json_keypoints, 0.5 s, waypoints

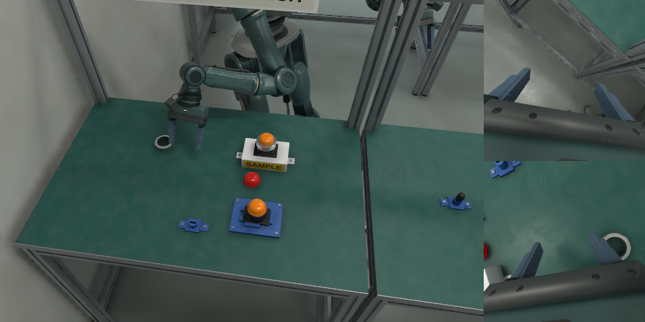R 215 -587 69, 27 -44 -86, -86 -51 0, 78. L 448 237 150, 49 -18 -85, -35 -94 0, 110. Base. Camera 928 -959 943, -48 40 -78, 65 76 -1
{"right": {"points": [182.7, -533.8, 172.2, 256.7, -561.5, 69.5, 172.5, -611.7, 69.1]}, "left": {"points": [390.0, 259.2, 251.9, 426.0, 176.1, 149.8, 471.0, 298.1, 149.2]}, "base": [0.0, 0.0, 0.000]}

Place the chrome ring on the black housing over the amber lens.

{"right": {"points": [89.8, -541.6, 154.3, 159.5, -575.0, 50.2, 70.7, -616.7, 50.4]}}
